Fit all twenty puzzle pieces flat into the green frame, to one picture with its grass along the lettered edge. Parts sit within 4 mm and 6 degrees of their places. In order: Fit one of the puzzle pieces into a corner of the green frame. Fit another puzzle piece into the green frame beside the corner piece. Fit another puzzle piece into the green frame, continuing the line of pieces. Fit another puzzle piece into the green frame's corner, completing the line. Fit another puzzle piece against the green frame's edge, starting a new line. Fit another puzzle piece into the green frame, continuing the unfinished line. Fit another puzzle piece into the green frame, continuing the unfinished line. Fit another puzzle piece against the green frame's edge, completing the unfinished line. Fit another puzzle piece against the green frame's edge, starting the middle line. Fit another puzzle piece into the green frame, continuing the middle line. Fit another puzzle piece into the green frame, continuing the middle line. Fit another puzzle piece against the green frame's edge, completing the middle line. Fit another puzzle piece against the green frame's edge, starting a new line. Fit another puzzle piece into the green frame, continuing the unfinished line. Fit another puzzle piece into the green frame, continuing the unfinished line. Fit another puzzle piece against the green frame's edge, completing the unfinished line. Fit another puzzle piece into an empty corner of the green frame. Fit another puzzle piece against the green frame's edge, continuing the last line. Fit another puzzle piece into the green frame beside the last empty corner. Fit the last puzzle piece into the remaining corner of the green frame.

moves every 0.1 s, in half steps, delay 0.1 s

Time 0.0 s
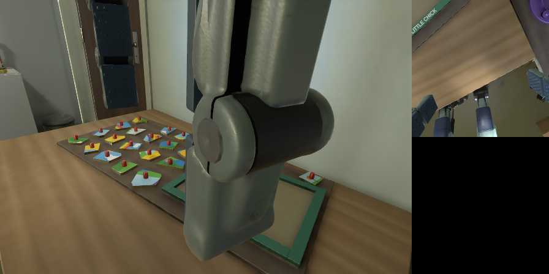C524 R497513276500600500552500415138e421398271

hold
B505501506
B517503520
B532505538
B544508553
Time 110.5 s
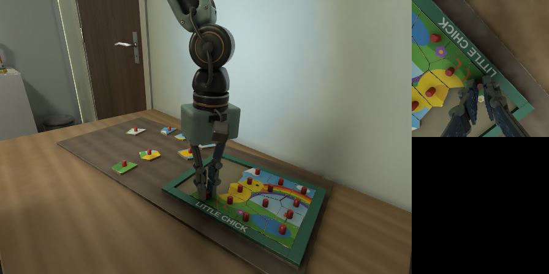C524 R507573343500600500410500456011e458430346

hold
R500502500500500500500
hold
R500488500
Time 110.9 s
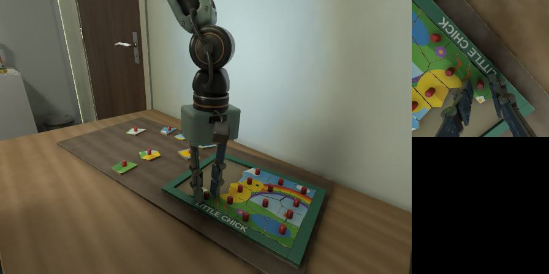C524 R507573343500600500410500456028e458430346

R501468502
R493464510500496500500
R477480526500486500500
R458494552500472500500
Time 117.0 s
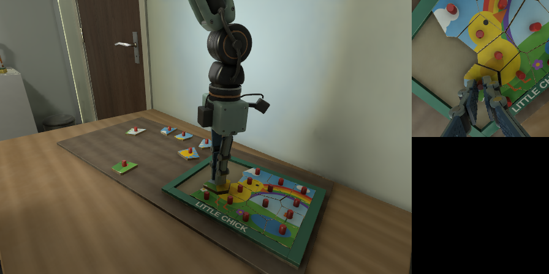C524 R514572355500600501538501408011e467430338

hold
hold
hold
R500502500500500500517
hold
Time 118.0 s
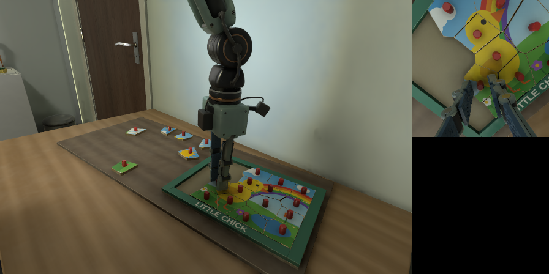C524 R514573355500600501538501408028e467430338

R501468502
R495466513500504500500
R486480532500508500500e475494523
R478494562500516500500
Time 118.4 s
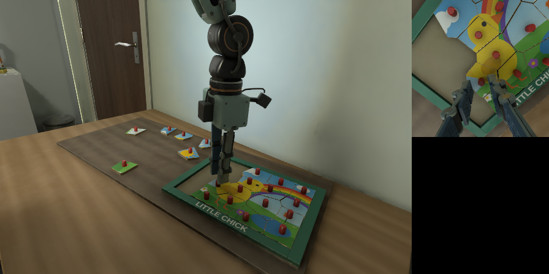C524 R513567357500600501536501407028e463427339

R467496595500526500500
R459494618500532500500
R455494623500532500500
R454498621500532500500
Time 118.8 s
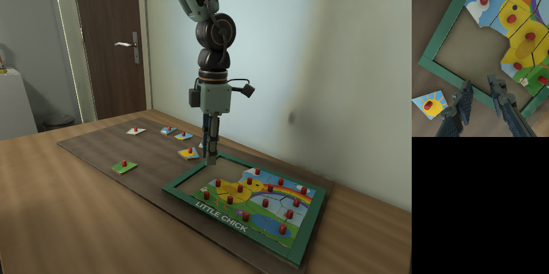C524 R507566375500600501521501402028e456430349

R455500623500532500500
R455502623500534500500
R457502622500534500500
R457504619500532500500
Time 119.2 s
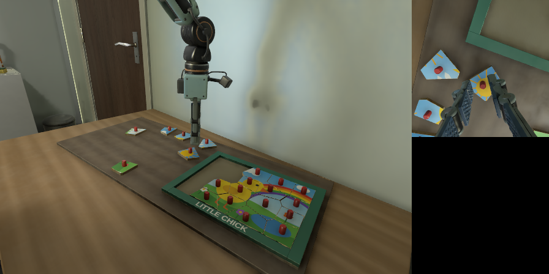C524 R496566404500600500493500400028e442440365

R459506615503530500500
R465510596503526500500
R475516565502518499500
R487518534502508499500
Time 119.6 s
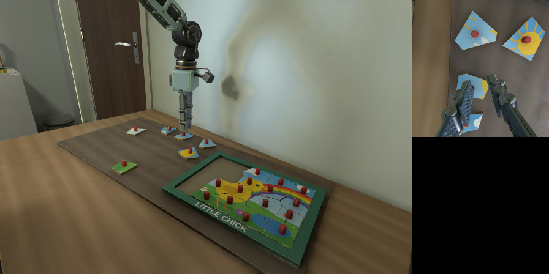C524 R488568425499600500474500404028e437450372

R495510513
hold
hold
R503510500
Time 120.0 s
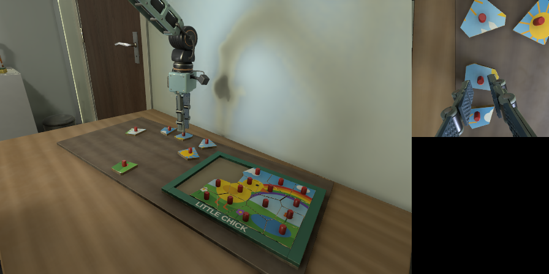C524 R486570430500600500470500405028e436454373

R503520500500502500500
R500522500
R500514500
R500508500
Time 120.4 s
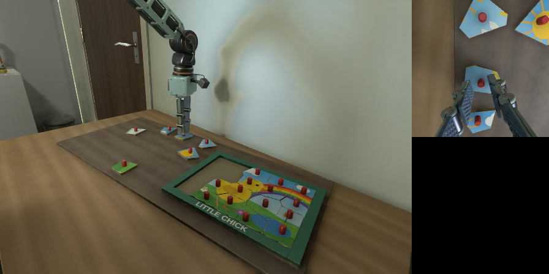C524 R487573430500600500469500405028e437456374

R500506500500500500472
hold
hold
hold
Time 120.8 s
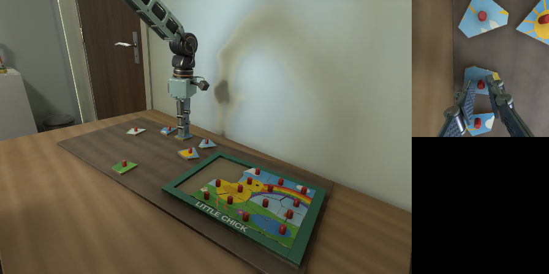C524 R487574430500600500469500405017e437457374

hold
hold
R500496500
R500476500
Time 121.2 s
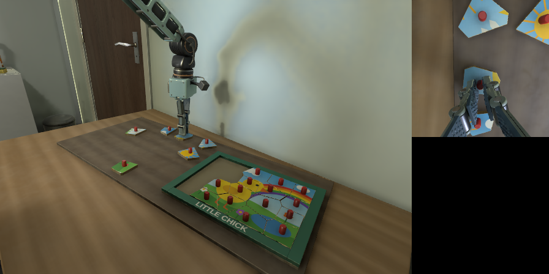C524 R487574430500600500469500405011e437457374

R502456496500498500500
R512452482500496500500
R522462462500496500500
R538476433498492501500
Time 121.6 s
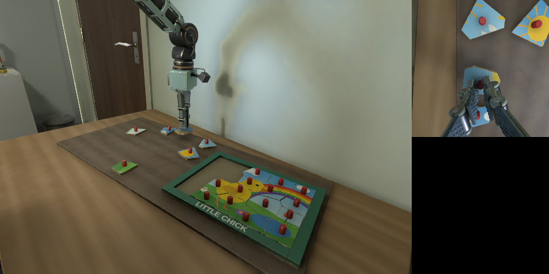C524 R488566427500600501471501404011e437449371

R553486408498488501500e527456469
R558494399500486500500e534460466
R562496397500486500500e539464462
R560498398498486501500
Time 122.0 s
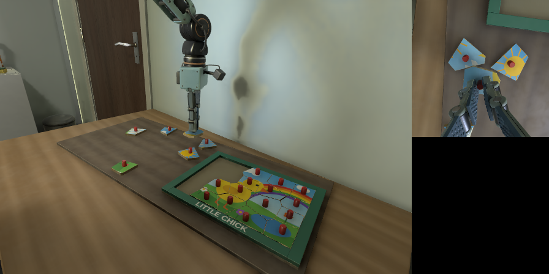C524 R500563408500600501480501402011e444440363

R559500397498486501500
R559502397499486498500
R558504399499486498500
R555506402498486501500
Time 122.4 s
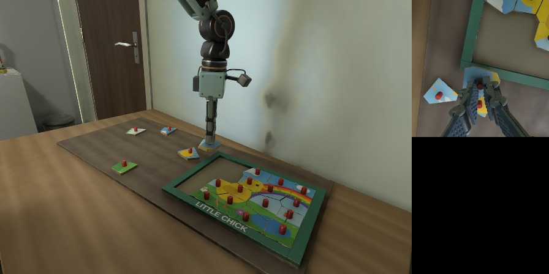C524 R513563386500600501490501400011e455435354

R553506408500488500500
R540508432499490498500
R524516458499494498500
R512524482
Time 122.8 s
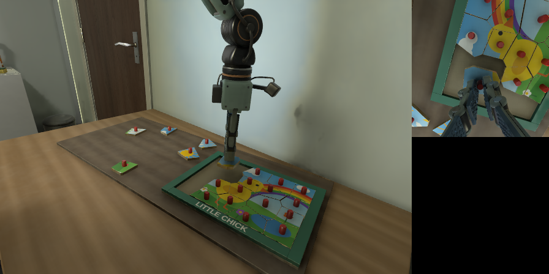C524 R522565370500600501498501400011e462434347

R504526495
R500518500500500500500
hold
hold
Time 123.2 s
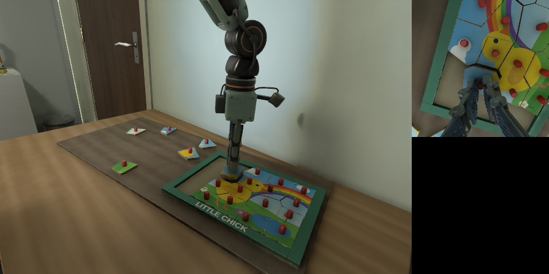C524 R523570367500600500499500400011e464437347

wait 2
R500502500
R499504498
R499508498
R500512500
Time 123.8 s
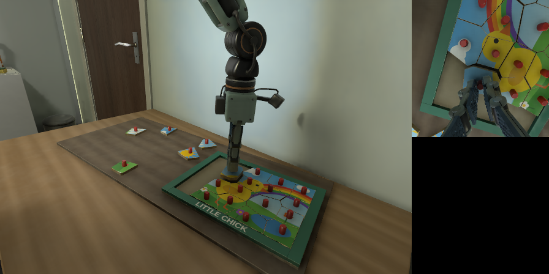C524 R523570367500600501499501400011e464437347

R503514498
R503512493
R501508494
hold
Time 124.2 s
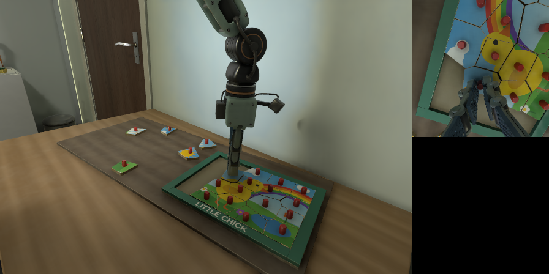C524 R524573367500600501499501400011e466439347

hold
R500500500500500500517
hold
hold
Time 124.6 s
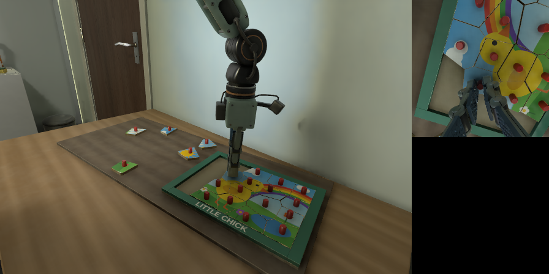C524 R524573366500600501499501400013e466439347

hold
hold
hold
R500490500
R500470500
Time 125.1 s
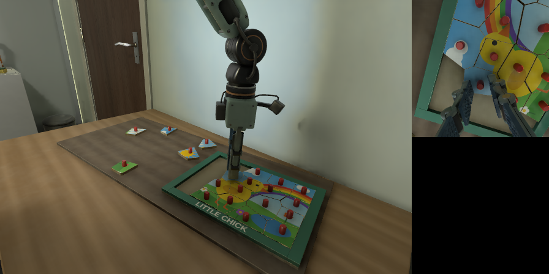C524 R524573366500600501499501400028e466438347

R493466510
R483480527
R465494554500502500500
R448496582500504500500
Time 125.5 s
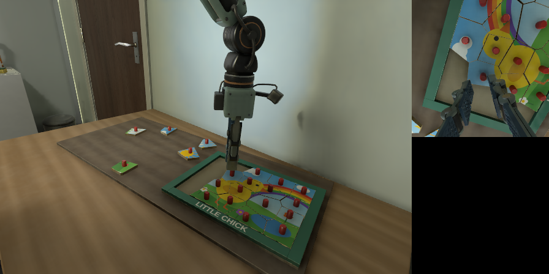C524 R521567370500600501499501400028e461435349

R433494599500504500500
R428496606500504500500
R428498603e442516549
R428498603501504502500
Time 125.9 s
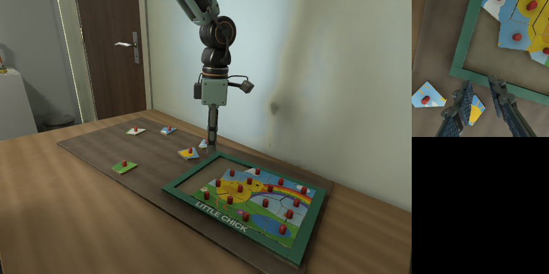C524 R507566391500600500496500400028e449437359

R428500606
R430500604500504500500
R428502603500504500500
R428504606
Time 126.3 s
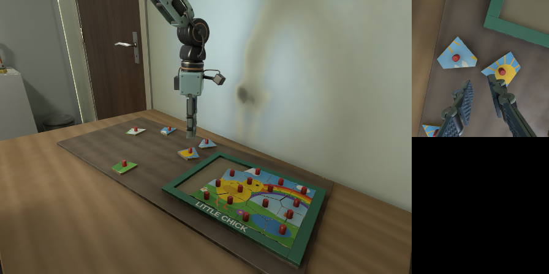C524 R491566414500600500493500400028e438443368

R432506600500502500500
R433506599501504502500
R445508581
R463514556
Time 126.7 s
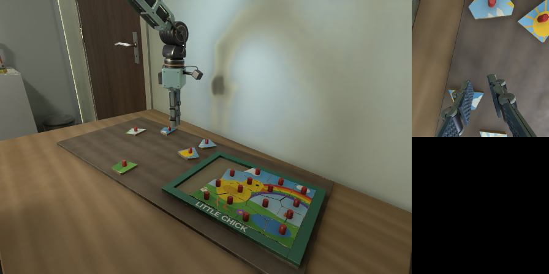C524 R476567435499600500491500400028e431454375

R479516530
R494508512
hold
hold
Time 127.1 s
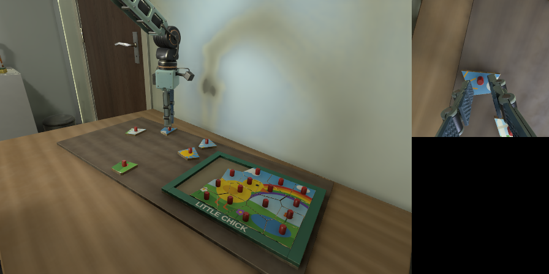C524 R472570441499600500491500400028e430458376

hold
R500512500
R500522500499502498500
R500522500
